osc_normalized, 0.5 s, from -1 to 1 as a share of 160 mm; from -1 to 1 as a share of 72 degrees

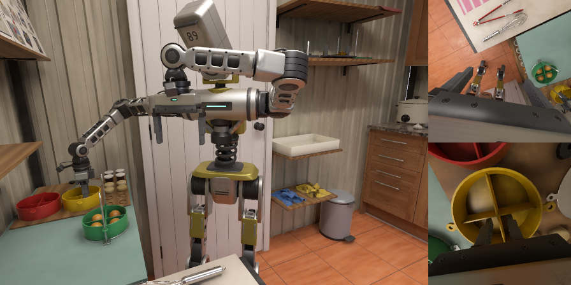R 179 -588 44, 0 0 -100, -80 -60 0, 30. L 402 -31 364, 0 0 -100, 0 -100 0, 110. Base. Camera 983 212 503, -94 -24 -23, -24 97 -3

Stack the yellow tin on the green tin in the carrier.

[-0.001, -0.002, -0.036, 0.000, 0.000, 0.000, 0.99, 0.000, 0.000, 0.000, 0.000, 0.000, 0.000, -1.00, 0.000, 0.000, 0.000]
